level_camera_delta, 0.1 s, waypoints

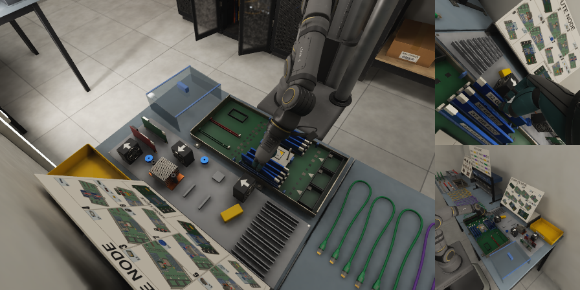R 91 626 362, -13 99 4, -67 -5 -74, 0, tips 13 33 104, 14 46 106, 6 38 53. Base. Camera 684, -4 81 58, 100 5 0

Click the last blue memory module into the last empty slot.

R499509498499496502500t500507498i501491497m500500500 B500499500
